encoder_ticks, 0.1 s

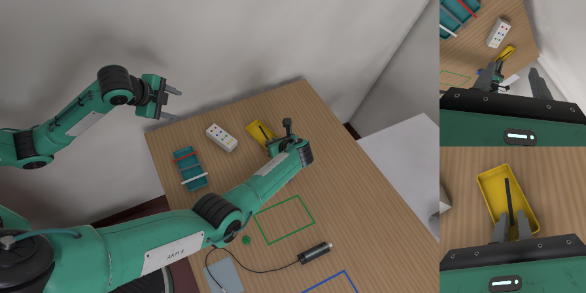R joints 41 24 -1 31 -115 63 -88, 760 -435 20, 49 50 -72, 76 -65 6, 17. L joints 33 -10 -45 99 4 -92 -33, 585 -152 279, 55 -31 -77, 83 20 51, 60. Torso joints 789. Camera 167 -498 919, 46 22 -86, 43 -90 0
2517,2317,2033,2399,741,2761,1042,17,2424,1931,1533,3178,2089,1003,1676,60,789

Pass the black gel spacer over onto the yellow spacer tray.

2500,2316,2059,2453,710,2786,1076,22,2424,1931,1533,3179,2089,1002,1676,60,788
